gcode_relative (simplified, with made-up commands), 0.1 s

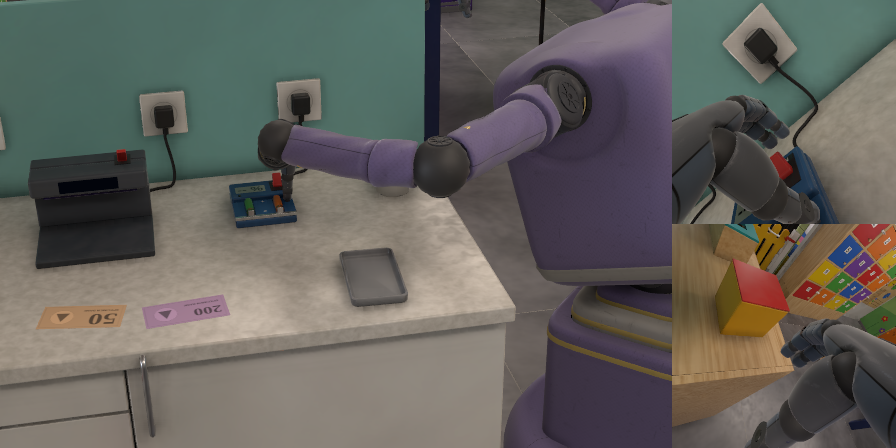R 479 31 263, 0 0 -100, 100 0 0, 83, tips 17 -11 104, 26 92 107, 7 92 107. L 552 488 50, 20 -23 -95, -67 68 -31, 68, tips 17 0 106, 26 -83 107, 7 -83 107. Camera -618 1953 915, 52 -72 -46, -82 -57 -3

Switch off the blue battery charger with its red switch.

T2 G91 G1 X0.4 Y0.0 Z-1.4 A0.0 B0.0 C0.0 S25.8
T2 M100 (thumb) 1.1 -12.7 -2.7
T2 M100 (index) 0.0 9.0 -1.9
T2 M100 (middle) 0.0 6.0 0.1
